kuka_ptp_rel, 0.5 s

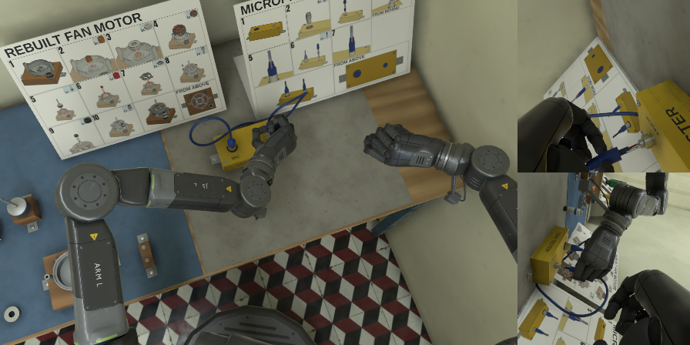R joints 123 55 -124 83 10 49 17, 622 -195 968, 74 54 -40, -51 84 19, 12, tips 17 28 107, 17 66 108, 6 43 74, -10 40 66, -22 39 59. L joints 118 20 -120 106 17 -63 35, 638 38 900, 83 42 -38, -45 89 0, 2, tips 18 -33 106, 19 -56 107, 7 -43 73, -10 -40 65, -21 -39 59. Torso joints 168. Base. Camera 200 4 1876, 31 4 -95, 14 -99 0

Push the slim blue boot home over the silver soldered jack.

R: PTP_REL {A1 -0.06, A2 -0.05, A3 0.01, A4 -0.09, A5 0.02, A6 0.04, A7 -0.02}
R: GRIP(12.7)
L: PTP_REL {A1 -1.87, A2 -0.78, A3 -1.58, A4 -0.74, A5 -2.68, A6 -0.30, A7 2.21}
L: GRIP(0.5)
L: SET_thumb({thumb_x 0.5, thumb_y -6.4, thumb_z -3.4})
L: SET_index({index_x 1.3, index_y 7.3, index_z -4.3})
L: SET_middle({middle_x 0.0, middle_y -0.1, middle_z -3.8})
L: SET_ring({ring_x 0.1, ring_y 0.7, ring_z -4.6})
L: SET_little({little_x -0.4, little_y 0.2, little_z -2.6})
